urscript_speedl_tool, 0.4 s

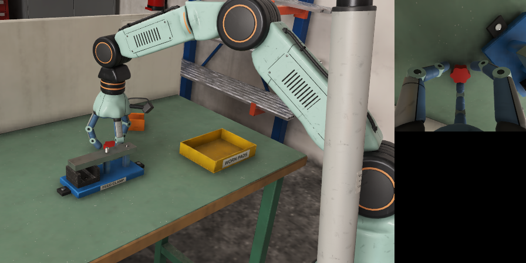R -170 513 985, 0 100 -1, -52 0 -85, 47, tips 0 -32 147, 27 15 146, -28 16 146. Base. Camera 536, 4 42 91, 99 -11 0

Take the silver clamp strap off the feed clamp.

speedl(in_tool([0.000, 0.000, -0.016, 0.00, 0.00, 0.00]), a=5)
rq_move(111)
set_thumb([0.000, -0.035, 0.000])
set_index([0.029, 0.019, 0.000])
set_middle([-0.030, 0.016, 0.000])
set_base([0.000, 0.000, 0.000])
